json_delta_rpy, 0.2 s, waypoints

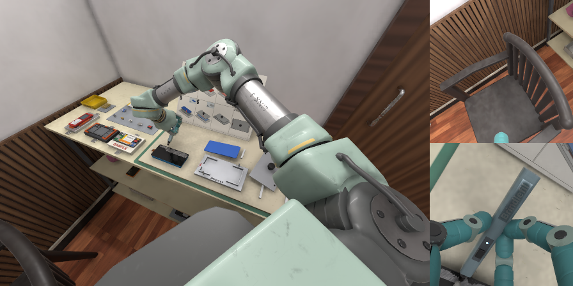R 653 -199 94, 36 -43 -83, -82 -58 -5, 9, tips 0 -19 146, 6 7 143, -6 7 143. L 353 490 335, 79 20 -58, 35 -92 16, 142, tips 0 82 147, 71 -41 147, -71 -41 147. Base. Head -33 47. Camera 93 -43 577, 57 -38 -73, -55 -83 0

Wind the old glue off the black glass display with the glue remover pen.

{"right": {"position": {"x": -9.7, "y": -6.3, "z": 0.2}, "rotation": {"roll": -0.3, "pitch": 0.2, "yaw": -0.3}, "grip": 0.00, "thumb": {"thumb_x": 0.0, "thumb_y": 13.7, "thumb_z": -6.2}, "index": {"index_x": -7.5, "index_y": -8.1, "index_z": -5.4}, "middle": {"middle_x": 8.0, "middle_y": -8.1, "middle_z": -6.0}}, "left": {"position": {"x": 0.0, "y": -0.5, "z": 0.2}, "rotation": {"roll": 0.0, "pitch": -0.1, "yaw": 0.0}}, "base": {"forward": 0.3, "left": -0.1, "turn_left": 0.0}, "head": {"pan": 0.5, "tilt": -0.2}}
